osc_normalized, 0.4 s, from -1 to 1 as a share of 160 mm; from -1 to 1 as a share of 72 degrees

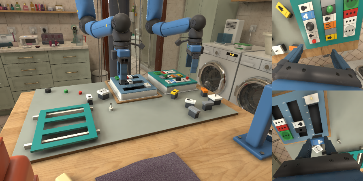R 417 -22 123, 0 0 -100, 98 20 0, 43. L 330 350 123, 0 0 -100, -98 17 0, 94. Base. Camera 1164 -70 386, -90 14 -41, 14 99 2

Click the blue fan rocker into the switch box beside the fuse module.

[-0.010, 0.194, -0.084, -0.007, 0.000, 0.012, 0.35, 0.000, 0.000, 0.000, 0.000, 0.000, 0.000, -1.00, 0.000, 0.000, 0.000]
